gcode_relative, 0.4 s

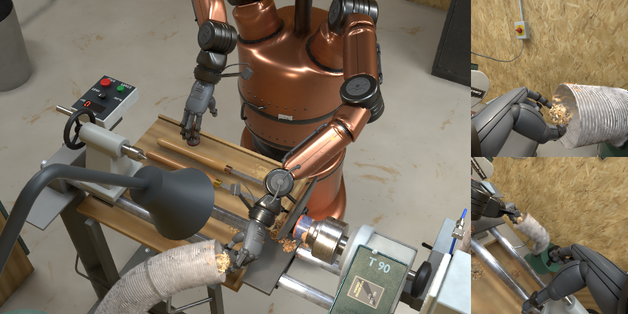R 571 19 358, 0 0 -100, 100 0 0, 81, tips 13 -10 103, 18 89 104, 3 90 105, -11 90 102. L 781 197 187, 55 -52 -66, -75 -65 -11, 23, tips 13 -16 104, 13 -67 105, 5 -37 54, -8 -36 48. Camera 1360 607 1370, -55 -35 -76, -50 86 -4

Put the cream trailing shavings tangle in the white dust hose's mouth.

T2 G91 G1 X11.4 Y-11.9 Z-10.0 A0.0 B0.0 C0.0 S8.0
T2 M100 (thumb) 0.7 3.2 1.2
T2 M100 (index) -0.5 -3.0 0.2
